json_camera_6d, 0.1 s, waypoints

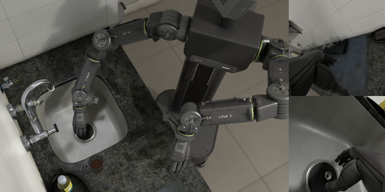R -299 157 1795, -3 44 90, -2 90 -44, 53, tips 12 7 105, 17 72 106, 3 72 105, -11 72 102, -23 74 91. L 100 221 1281, -6 45 89, 27 -85 45, 81, tips 13 10 103, 18 -89 104, 3 -90 105, -11 -90 102, -24 -88 86. Camera 2400, 6 -45 -89
{"right": {"position": [-0.299, 0.157, 1.795], "rotation": [0.999, 0.028, 0.021, -0.016, 0.897, -0.441], "gripper": 0.053, "thumb": [0.012, 0.007, 0.105], "index": [0.017, 0.072, 0.106], "middle": [0.003, 0.072, 0.105], "ring": [-0.011, 0.072, 0.102], "little": [-0.023, 0.074, 0.091]}, "left": {"position": [0.100, 0.221, 1.281], "rotation": [-0.960, -0.272, 0.071, 0.275, -0.851, 0.448], "gripper": 0.081, "thumb": [0.013, 0.010, 0.103], "index": [0.018, -0.089, 0.104], "middle": [0.003, -0.090, 0.105], "ring": [-0.011, -0.090, 0.102], "little": [-0.024, -0.088, 0.086]}}

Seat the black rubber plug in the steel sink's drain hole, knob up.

{"right": {"position": [-0.293, 0.122, 1.725], "rotation": [1.000, 0.024, 0.015, -0.015, 0.897, -0.441], "gripper": 0.053, "thumb": [0.012, 0.007, 0.105], "index": [0.017, 0.073, 0.105], "middle": [0.003, 0.073, 0.105], "ring": [-0.011, 0.072, 0.102], "little": [-0.023, 0.075, 0.091]}, "left": {"position": [0.100, 0.221, 1.281], "rotation": [-0.960, -0.273, 0.070, 0.274, -0.850, 0.449], "gripper": 0.081, "thumb": [0.013, 0.010, 0.103], "index": [0.018, -0.089, 0.104], "middle": [0.003, -0.090, 0.105], "ring": [-0.011, -0.090, 0.102], "little": [-0.024, -0.088, 0.086]}}
